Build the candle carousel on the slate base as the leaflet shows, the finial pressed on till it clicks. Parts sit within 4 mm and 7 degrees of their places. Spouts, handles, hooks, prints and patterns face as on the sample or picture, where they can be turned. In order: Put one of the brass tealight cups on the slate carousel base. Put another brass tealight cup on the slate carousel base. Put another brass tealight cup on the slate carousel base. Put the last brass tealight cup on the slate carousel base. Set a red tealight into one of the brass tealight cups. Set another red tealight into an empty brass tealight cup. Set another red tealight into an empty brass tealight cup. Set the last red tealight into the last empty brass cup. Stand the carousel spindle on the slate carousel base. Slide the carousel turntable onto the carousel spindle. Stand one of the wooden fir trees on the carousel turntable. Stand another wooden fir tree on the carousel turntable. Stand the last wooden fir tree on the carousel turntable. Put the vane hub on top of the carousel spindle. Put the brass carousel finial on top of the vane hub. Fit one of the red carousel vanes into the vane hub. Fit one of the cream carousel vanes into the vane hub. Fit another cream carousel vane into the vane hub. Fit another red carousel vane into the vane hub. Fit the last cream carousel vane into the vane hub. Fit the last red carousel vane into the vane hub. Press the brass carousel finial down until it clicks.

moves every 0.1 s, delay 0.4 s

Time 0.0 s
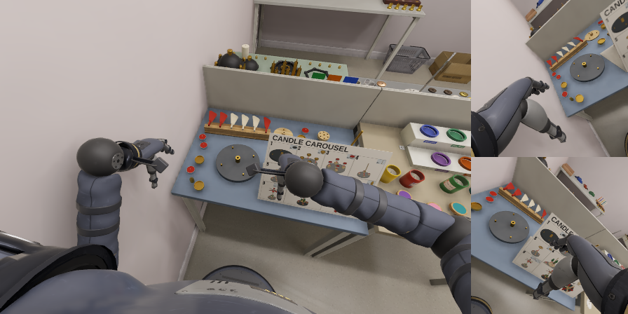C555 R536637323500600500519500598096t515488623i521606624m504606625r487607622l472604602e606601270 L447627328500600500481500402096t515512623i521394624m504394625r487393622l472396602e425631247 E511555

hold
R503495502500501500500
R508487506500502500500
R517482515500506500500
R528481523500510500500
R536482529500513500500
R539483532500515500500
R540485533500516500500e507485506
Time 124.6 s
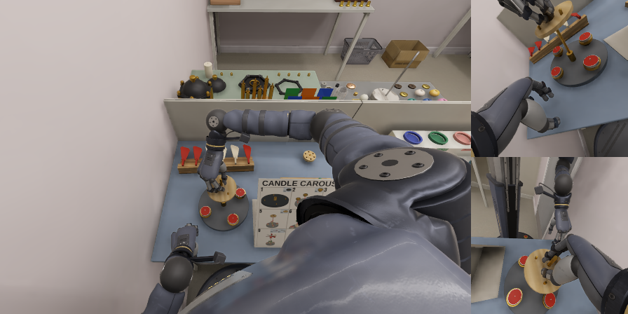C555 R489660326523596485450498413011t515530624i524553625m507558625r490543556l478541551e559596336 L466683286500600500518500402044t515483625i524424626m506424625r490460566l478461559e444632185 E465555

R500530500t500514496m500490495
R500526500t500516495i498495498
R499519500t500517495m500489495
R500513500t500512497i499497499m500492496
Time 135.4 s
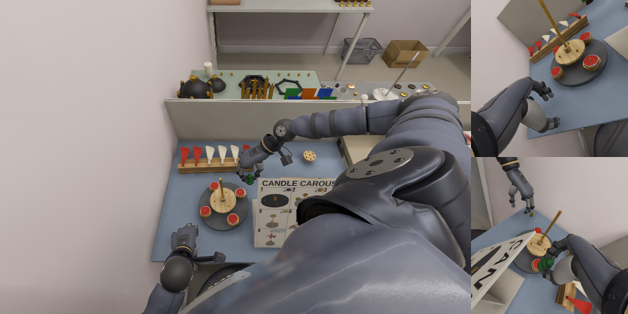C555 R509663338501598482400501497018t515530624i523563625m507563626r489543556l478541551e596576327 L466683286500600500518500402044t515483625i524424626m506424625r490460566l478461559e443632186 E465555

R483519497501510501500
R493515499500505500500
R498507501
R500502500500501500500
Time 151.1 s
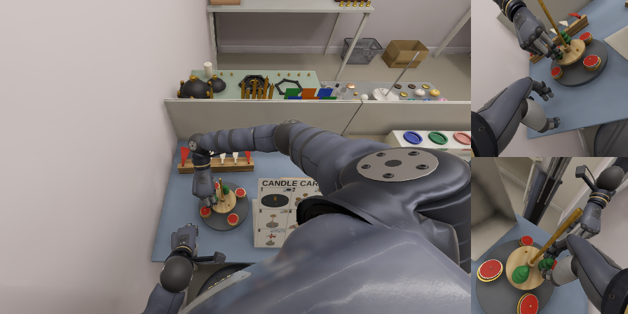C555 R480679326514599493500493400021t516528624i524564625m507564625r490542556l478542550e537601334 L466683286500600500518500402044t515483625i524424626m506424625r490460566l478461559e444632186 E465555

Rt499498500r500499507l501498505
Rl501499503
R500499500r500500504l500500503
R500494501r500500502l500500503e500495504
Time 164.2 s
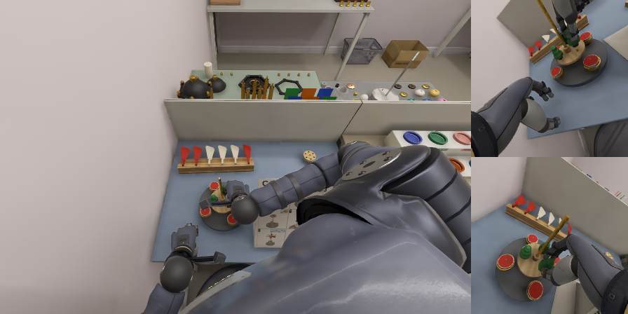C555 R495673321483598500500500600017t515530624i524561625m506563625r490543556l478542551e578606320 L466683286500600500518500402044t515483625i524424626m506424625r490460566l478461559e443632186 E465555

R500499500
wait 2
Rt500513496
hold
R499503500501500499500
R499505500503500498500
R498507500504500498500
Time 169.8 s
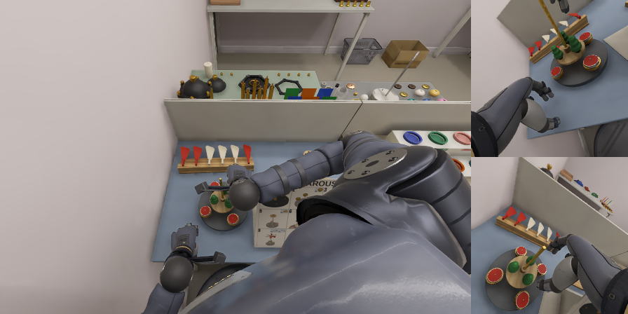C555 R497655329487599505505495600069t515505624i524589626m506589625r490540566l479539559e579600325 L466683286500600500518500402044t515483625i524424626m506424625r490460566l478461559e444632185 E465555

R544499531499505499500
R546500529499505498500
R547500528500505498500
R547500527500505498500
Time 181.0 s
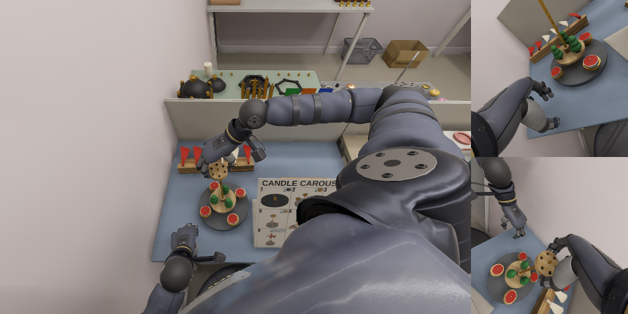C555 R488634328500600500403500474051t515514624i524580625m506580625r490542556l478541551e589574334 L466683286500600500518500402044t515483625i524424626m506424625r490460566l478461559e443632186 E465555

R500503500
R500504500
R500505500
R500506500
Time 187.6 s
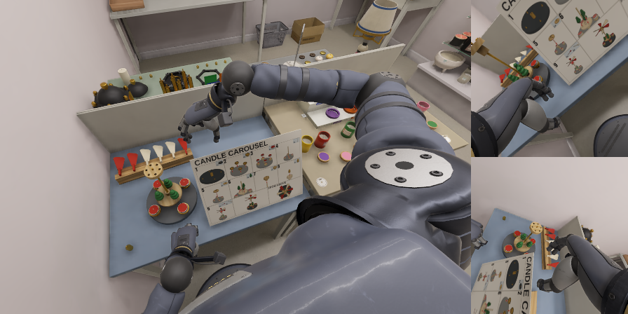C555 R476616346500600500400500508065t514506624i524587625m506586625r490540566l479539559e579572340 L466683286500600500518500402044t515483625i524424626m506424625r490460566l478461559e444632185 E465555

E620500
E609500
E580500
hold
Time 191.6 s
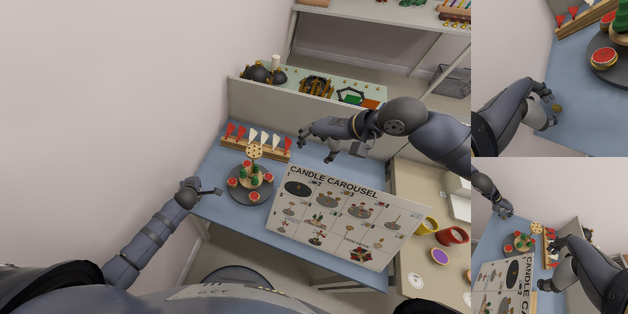C555 R557616334500600500430500571065t514506624i524587625m506586625r490540566l479539559e631572261 L462697337500600500517500401032t515477624i524430625m506430625r490460566l479461559e425631245 E506555

L500500500
L500500500
Lt500496500i500504500m500504500
Lt500495500i500505500
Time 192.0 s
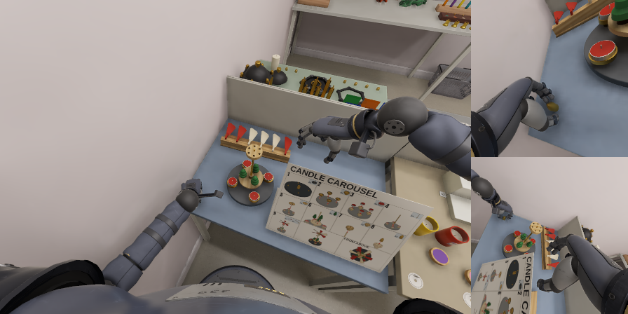C555 R557616334500600500430500571065t514506624i524587625m506586625r490540566l479539559e631572261 L462700337500600500517500401032t515477624i524430625m506430625r490460566l479461559e426632245 E506555

Li500505500m500505500
Lt500496500i500505500m500505500
Lt500496500i500505500m500505500
Lt500496500i500505500m500505500
Lt500496500i500505500m500505500
Lt500501500i500501500m500502500
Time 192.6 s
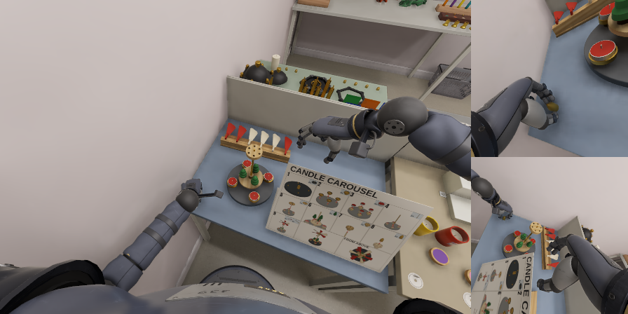C555 R557616334500600500430500571065t514506624i524587625m506586625r490540566l479539559e631572261 L462700337500600500517500401023t515472624i524434625m506434625r490460566l479461559e426632245 E506555

Lt501488497i499506498m500504498r500500499l500500499
Lt502475491i498511496m500510495r500500497l500500498
L500499500t504466484i497516493m499514492l501500497
L502489500t504469485r500500497
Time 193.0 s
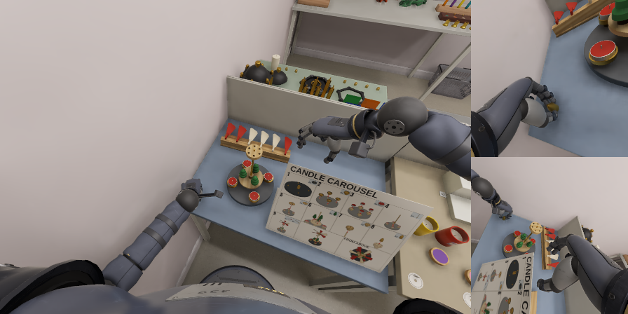C555 R557616334500600500430500571065t514506624i524587625m506586625r490540566l479539559e631572261 L462700337500600500517500401015t515470625i524440626m506440626r490460566l479461559e426632245 E506555

L505478499t504469486i497518493m499516492r500500497l501499497
L514467497t503470487
L523462495r500500497l500500498e505502500
L527464495500503500500r500499497l500500498
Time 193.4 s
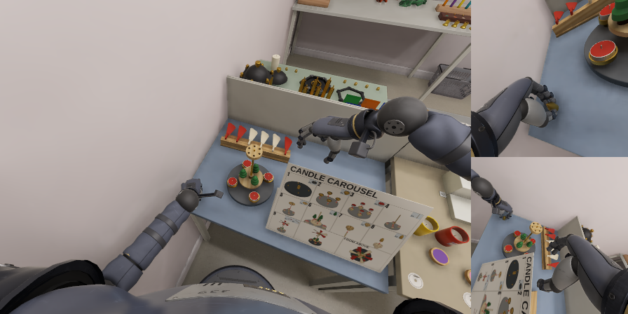C555 R557616334500600500430500571065t514506624i524587625m506586625r490540566l479539559e631572261 L462699337500600500517500401011t516466624i524440625m505441625r490460563l479461557e426632245 E506555

L527469496500506500500
L528470495500512500500
L528469495500516500500i494518492r500499498l500499498
L528469495500518500500
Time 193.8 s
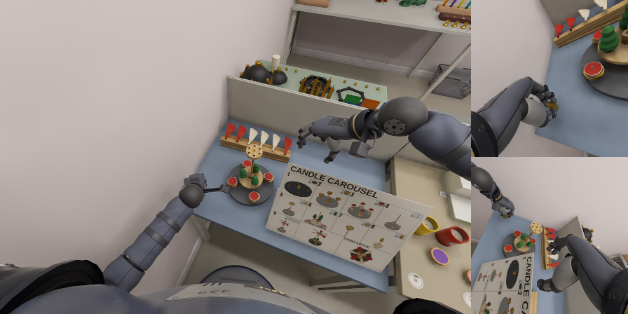C555 R557616334500600500430500571065t514506624i524587625m506586625r490540566l479539559e631572262 L469685336500600500516500401009t516465624i526441626m505441625r490460560l479460554e426632245 E506555

L530469495499519499500
L530469495499519500500i496519492r500499499l500499499
L529469495500518500500
L530468495500518500500
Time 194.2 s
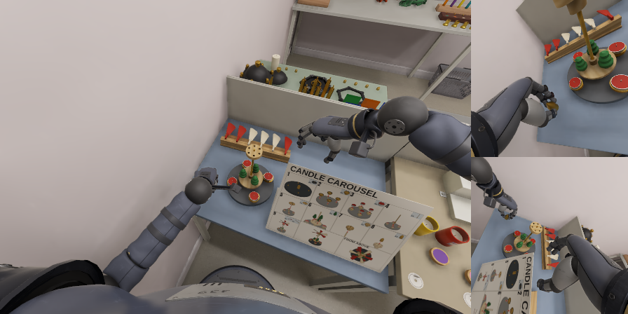C555 R557616334500600500430500571065t514506624i524587625m506586625r490540566l479539559e631572261 L481672334500600500498500400009t516465624i525440626m505441625r490459557l478460552e427632247 E506555

L530468496500519499500
L529468498500519499500
L529468499500518500500
L528467502499518500500e512490535
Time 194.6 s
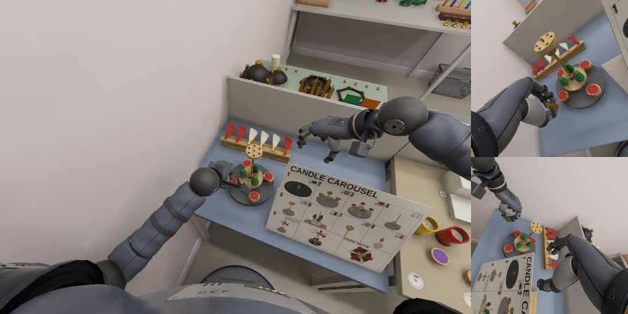C555 R557616334500600500430500571065t514506624i524587625m506586625r490540566l479539559e631572261 L493659331499600500471500404009t516465624i524440626m504442625r490458556l478458551e428631255 E506555

L528467505499519500500e508484542
L524469511500518500500e504480546
L520472516500516499500e506480541
L512479521499513499500e502479536
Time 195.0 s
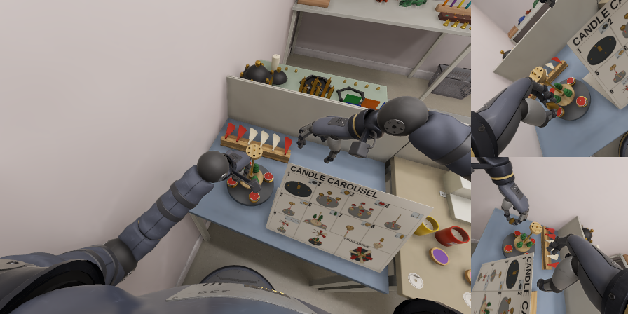C555 R557616334500600500430500571065t514506624i524587625m506586625r490540566l479539559e631572261 L508643331500600500443500418009t516465624i524440626m504442625r490458556l478458551e433628270 E506555

L506485525500509499500e498478531
L501490531500504500500e498481525
L499499500500500500500
Lt502471487i496520492r500499500
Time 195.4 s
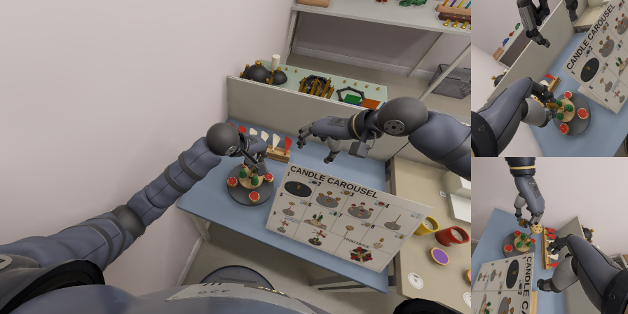C555 R557616334500600500430500571065t514506624i524587625m506586625r490540566l479539559e631572261 L516632336500600500426500433009t516465624i524440626m504442625r490458556l478458551e435622284 E506555

hold
L500501501
hold
hold
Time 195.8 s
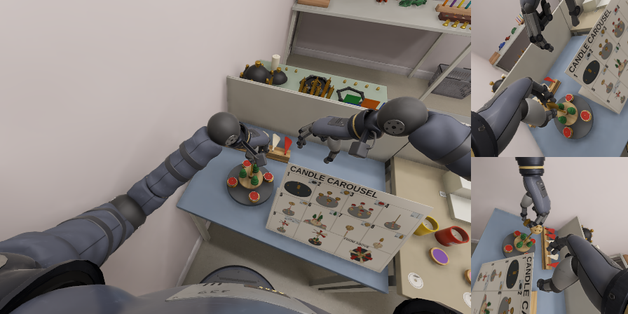C555 R557616334500600500430500571065t515506624i524587625m506586625r490540566l479539559e631572262 L517631338500600500424499435009t516465624i525440626m504442625r490458556l478458551e435619289 E506555

Le509507491
Le519513483
Li495520491e523514481
Le516509487
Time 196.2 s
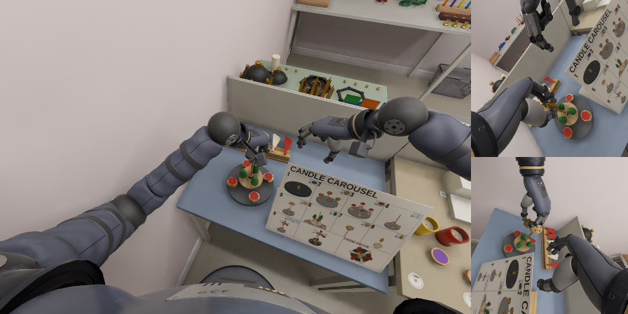C555 R557616334500600500430500571065t514506624i524587625m506586625r490540566l479539559e631572261 L517631338500600500424499435009t515465624i526441626m505441625r490457556l478458551e435619289 E506555

hold
hold
L499500502
L499499509e495495509
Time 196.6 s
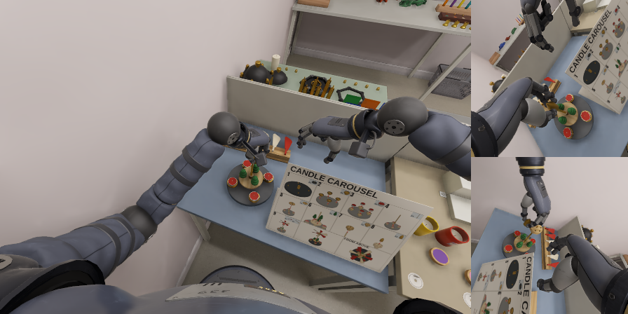C555 R557616334500600500430500571065t514506624i524587625m506586625r490540566l479539559e631572261 L517631338500600499424499435008t515465624i528443625m505441625r490457556l478458551e442623284 E506555

L500499517500501499500t504470487i492516492m501516492e490489518
L500499523e488485522
L499500525500501500500e489483522
L499499523t506471486i492517491e489483521
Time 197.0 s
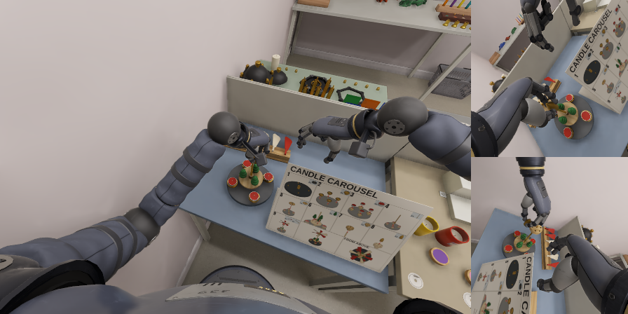C555 R557616334500600500430500571065t514506624i524587625m506586625r490540566l479539559e631572261 L517631339500600499424499435007t514465624i528445624m505441625r490457556l478458551e443623283 E506555

L499499519501501499500e490485518
L499499511e493491510
Lt508471487i491516492
R495500502 L498502498499500499500
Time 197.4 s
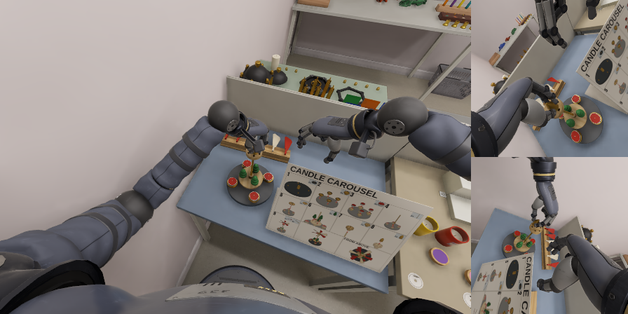C555 R557616334500600500430500571065t514506624i524587625m506586625r490540566l479539559e631572261 L516631348500600499423499436007t513464623i528446624m508439626r490457556l478458551e439618291 E506555

Lt510471487i493517492m498517492
Lt510468485i502511495m497519490
Lt503474487i503507498m498511495
Li502508497
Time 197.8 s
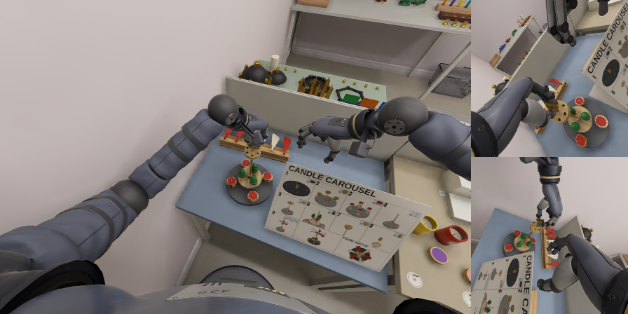C555 R556616334500600500430499571065t514506624i524587625m506586625r490540566l479539559e629573262 L516631353500600500422500437009t512466624i523445624m508438626r490457556l478458551e435613297 E506555

Li499512495
Lt498506504i501498502m501492506r500502506l501502505
Lt498504504i502500502m501495506r500503510l501503509
Li501502501
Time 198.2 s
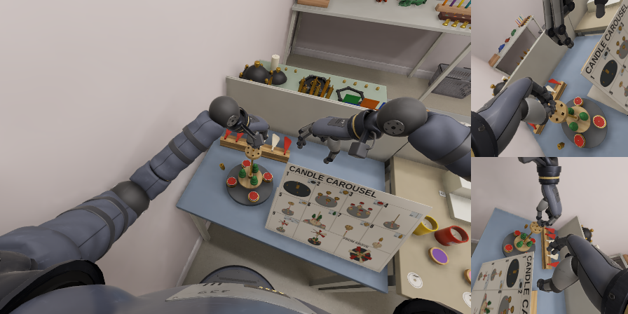C555 R556616334500600500430500571065t514506624i524587625m506586625r490540566l479539559e630573262 L517631351501600499422500437000t517455621i522447624m505454619r490457556l478458551e436614296 E506555

Lt499498499i500502499m500499500l500500504
Lt500483493i498509496m499507496r500500499l500499499
Lt501475489i497512495m499511494r500500497l501500497
Lt500486495i498507498m500506498l501499497
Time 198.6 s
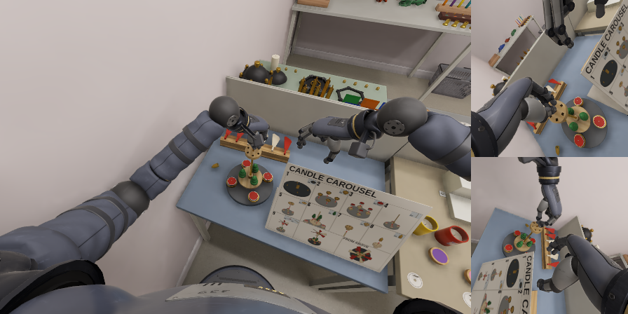C555 R556616334500600500430500571065t514506624i524587625m506586625r490540566l479539559e630573262 L517631351501600499422500437000t516459625i524447626m506449625r490460565l479461558e436614296 E506555

Lt500497499i499502500m500501500r500500497l501499497
Lt499500500i499501500m499499501r500500497
Lt499499499r500500497l500500498
Lr500499498l499499499
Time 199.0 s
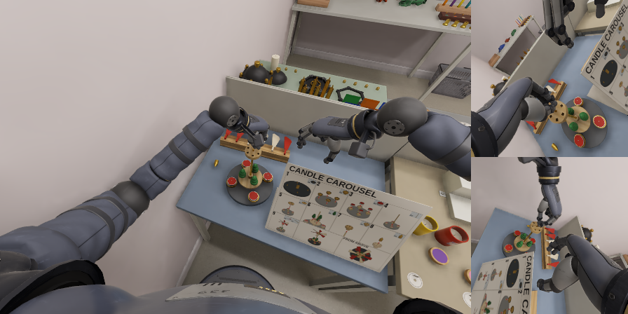C555 R556616334500600500430500571065t514506624i524587625m506586625r490540566l479539559e630573262 L517631351501600499422500437000t516454623i524448625m506451624r490460563l479461557e436614296 E506555

hold
Lr499499500l500500501e507507494
Le516512488
Le522513485
Le520510487
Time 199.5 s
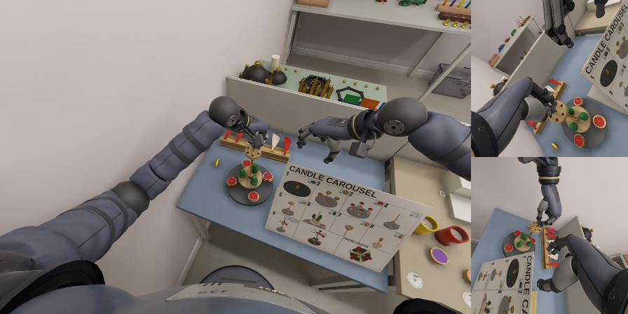C555 R556616334500600500430500571065t514506624i524587625m506586625r490540566l479539559e630573262 L517631351501600499422500437000t516457624i524448626m505450625r490460560l479460554e436614296 E506555

hold
Lr500500501
hold
Lm500501499
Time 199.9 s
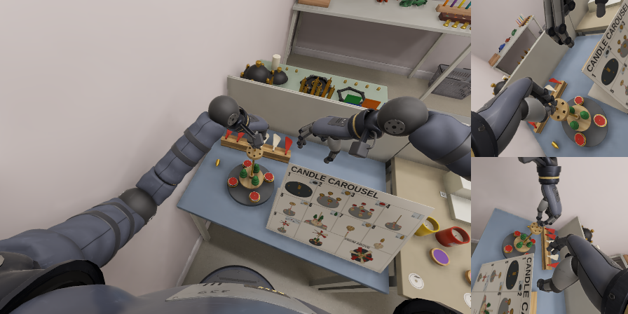C555 R557616334500600500430500571065t514506624i524587625m506586625r490540566l479539559e632572261 L518631351501600499422501437000t516457623i524448626m505450625r490459560l478460555e443617291 E506555

Li499502499
hold
hold
hold
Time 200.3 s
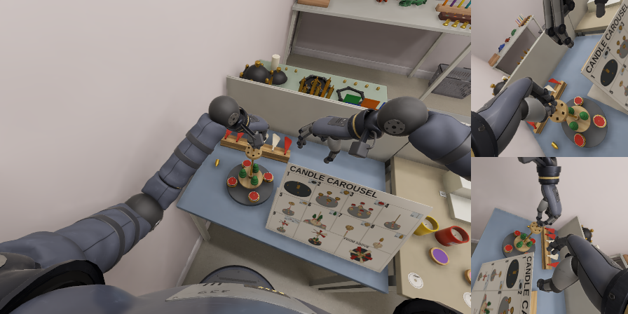C555 R557616334500600500430500571065t514506624i524587625m506586625r490540566l479539559e631572261 L517631351501600499422500437000t516457623i524448626m505450625r490459561l478460555e445619290 E506555

Li500502499
hold
hold
hold
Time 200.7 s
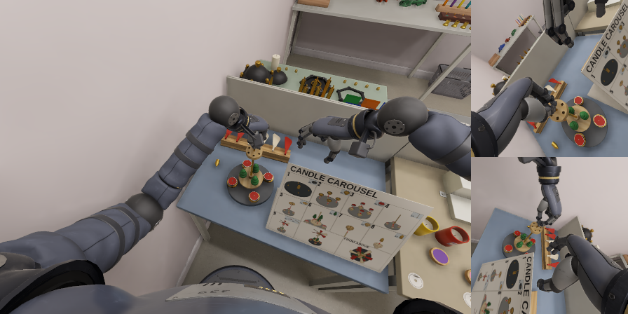C555 R557616334500600500430500571065t514506624i524587625m506586625r490540566l479539559e631572262 L517631351501600499422500437000t516457623i523448625m505450624r490459561l478460555e445619290 E506555

B500500498
B500500488
B500500471
R501500499 L501500499 B500500453
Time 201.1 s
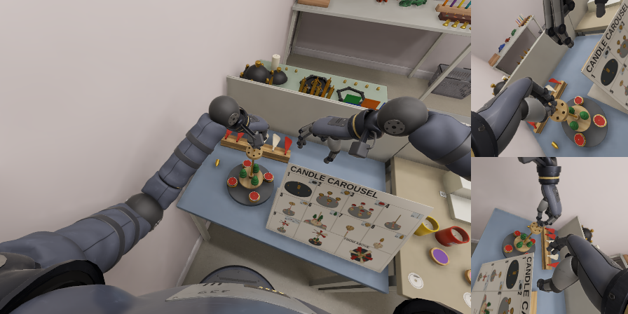C555 R557616334500600500430500571065t514506624i524587625m506586625r490540566l479539559e631572261 L517631351501600499422500437000t516457623i524448625m505450624r490459561l478460555e445619290 E506555

L503500499 B500500442
R503500498 B500500439
B500500446
B500500459
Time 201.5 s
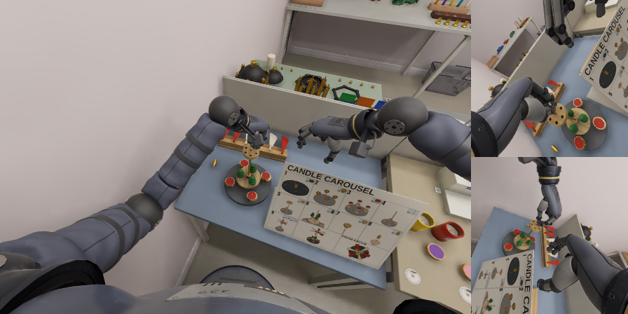C555 R557616334500600500430500571065t515506624i524587625m506586625r490540566l479539559e632572261 L518631351501600499422500437000t516457623i524448625m505450624r490459561l478460555e446619290 E506555

B500500478
R497500501
R497500502 L497500501
hold
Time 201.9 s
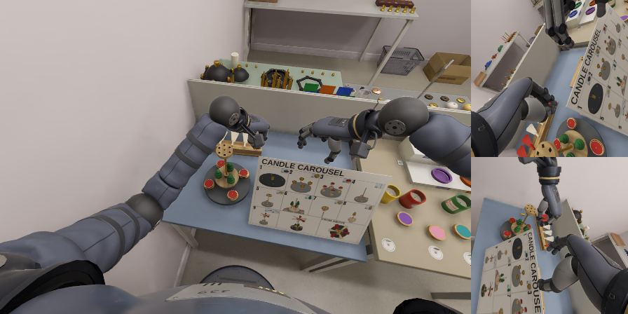C555 R557616334500600500430500571065t514506624i524587625m506586625r490540566l479539559e631572260 L517631351501600499422500437000t516457623i524448625m505450624r490459561l478460555e445619291 E506555

hold
hold
L503496491t500498499m500500501e495499502
L506493483t499504500i500497500m500494501r500500501l501501501e490497504
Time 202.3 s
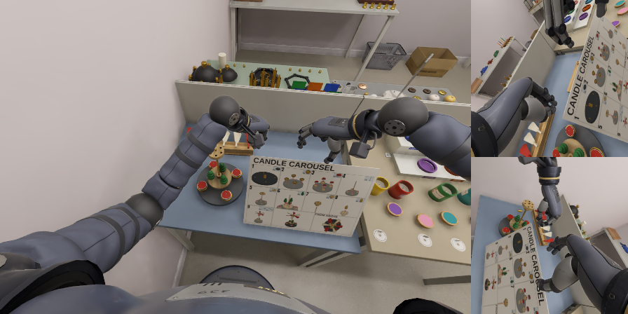C555 R557616334500600500430500571065t514506624i524587625m506586625r490540566l479539559e631572261 L517631351501600499422500437000t516457623i524448625m505450624r490459561l478460555e445619290 E506555

L509489476t499513501i501489501m501486501r500501503l501501503e487494507
L510488472t499518501i500486501m501484500r500501505l501502503e487492510
L511487470t500515500i499487500m501487500e488490512
L511488471t500508500l500500502e491489512
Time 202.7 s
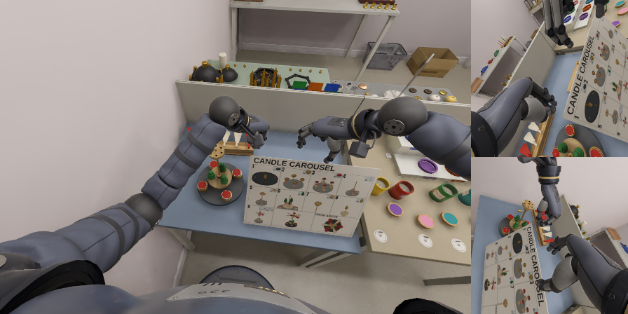C555 R557616334500600500430500571065t514506624i524587625m506586625r490540566l479539559e631572262 L518630349501600499422500437000t516457623i524448625m505450625r490459561l478460555e443618291 E506555

L510490475e497493508
L508492481i500499500
L504495489
hold
